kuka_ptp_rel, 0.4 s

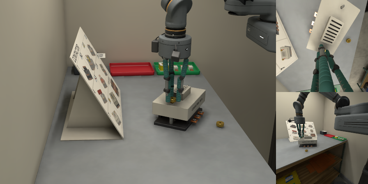R joints -1 -42 46 101 -9 38 88, 500 268 955, 0 0 -100, -82 -57 0, 24. Torso joints 877. Base. Camera 722 1446 1427, -9 -93 -36, -100 9 1

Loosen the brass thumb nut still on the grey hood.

PTP_REL {A1 2.03, A2 -2.72, A3 0.39, A4 -1.39, A5 -0.60, A6 1.38, A7 -50.83}
GRIP(16.7)
